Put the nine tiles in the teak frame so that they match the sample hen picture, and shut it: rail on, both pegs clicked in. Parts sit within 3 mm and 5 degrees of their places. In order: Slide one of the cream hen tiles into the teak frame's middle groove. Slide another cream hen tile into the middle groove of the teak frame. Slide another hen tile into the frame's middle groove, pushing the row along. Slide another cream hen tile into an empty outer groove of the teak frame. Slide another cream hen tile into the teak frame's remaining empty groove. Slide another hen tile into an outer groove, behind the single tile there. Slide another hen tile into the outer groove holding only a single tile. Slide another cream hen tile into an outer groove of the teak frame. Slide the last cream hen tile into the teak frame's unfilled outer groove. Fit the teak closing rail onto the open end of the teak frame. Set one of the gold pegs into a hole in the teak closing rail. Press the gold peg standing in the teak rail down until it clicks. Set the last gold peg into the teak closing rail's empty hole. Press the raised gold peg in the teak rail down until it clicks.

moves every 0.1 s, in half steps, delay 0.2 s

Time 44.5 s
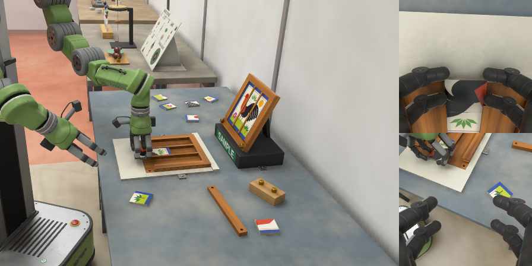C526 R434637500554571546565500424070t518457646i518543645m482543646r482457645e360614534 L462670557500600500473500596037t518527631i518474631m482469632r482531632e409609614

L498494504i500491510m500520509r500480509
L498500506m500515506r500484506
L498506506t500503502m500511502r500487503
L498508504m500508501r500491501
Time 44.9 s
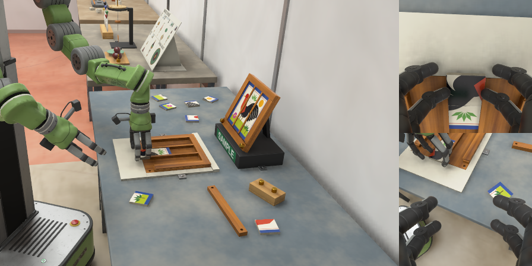C526 R434637500554571546565500424070t518457646i518543645m482543646r482457645e360614534 L462667557501600499473501596067t518541643i518458644m482472644r482529643e409608614

L498508504t500501500m500504500r500494500
L498508506m500501500r500497500
L498502506m500498499r500500499
L498482508m500495499r500503499
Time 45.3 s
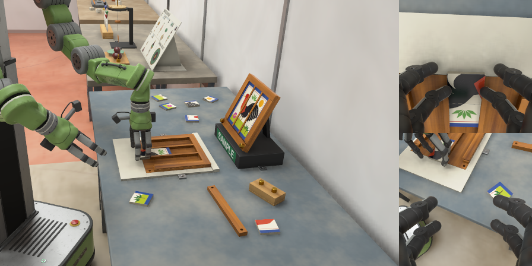C526 R434637500554571546565500424070t518457646i518543645m482543646r482457645e361614534 L462666557501600500473500596070t518543645i518457645m482473648r482529647e409607614

L498458516500496502500m500492499r500507499
L500442548498484506500m500490499r500512499
L501442588496472510500m500490499r500511499
L503454616494464514500m500492499r500508499
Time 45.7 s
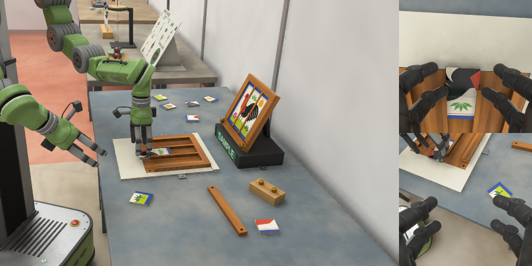C526 R434637500553571546565500424070t518457646i518543645m482543646r482457645e360614534 L462662559500600500472500596070t518543645i518457645m482468647r482531646e409606615

L505468626494460516500r500505499e497502574
L507478628494458516500
L507484630492458514500r500501500
L505488630492456514500
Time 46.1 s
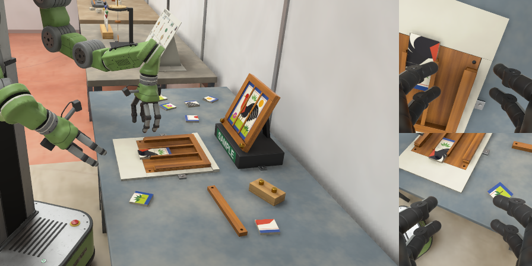C526 R434637501554571546565500424070t518457646i518543645m482543646r482457645e360614534 L463652580493600494449501586070t518543645i518457645m482458646r482542645e407606629

L505490632490456514500
L507492634488456512500
L507494636488454512500
L505496636486452510500
